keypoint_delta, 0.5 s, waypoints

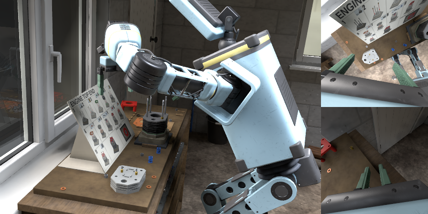R 136 579 2088, -56 70 45, 62 -1 78, 26. L -137 323 1225, 1 100 0, 81 0 59, 110. Base. Camera 665, 2 29 96, 100 -7 0

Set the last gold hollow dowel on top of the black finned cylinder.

R500499499500500499500500499 L499501498501499500501499500 B505468556
